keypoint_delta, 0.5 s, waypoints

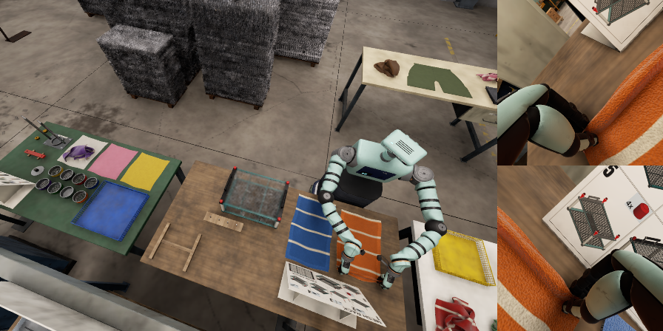R 571 1311 111, 1 100 0, -30 0 -95, 2, tips 13 26 105, 19 40 105, 5 42 105. L 775 1310 45, 0 100 0, 30 0 95, 1, tips 14 -27 105, 18 -41 105, 3 -42 105. Base. Camera 2125, 2 85 53, 100 -2 0

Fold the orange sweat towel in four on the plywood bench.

R500496501498501496501501505t502523491i497487494m499492496 L501497500499499495502499504t501477491i498514493m501507496 B500500500
